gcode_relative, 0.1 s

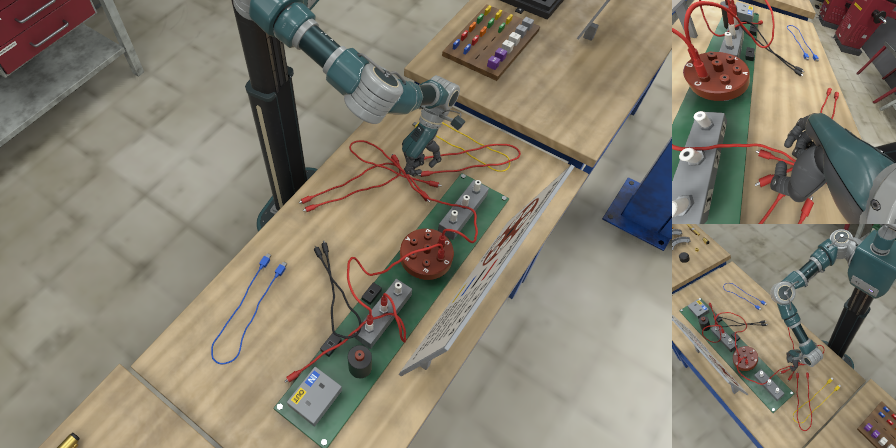R 467 -84 896, 33 -2 -94, -54 -82 -18, 13, tips 17 27 106, 17 66 108, 6 44 74, -10 40 66, -22 39 59. Base. Camera 781 -1017 2181, -30 44 -85, 87 49 -5

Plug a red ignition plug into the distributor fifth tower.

G91 G1 X1.2 Y1.5 Z-12.6 A-0.1 B-0.7 C-0.2 S12.5
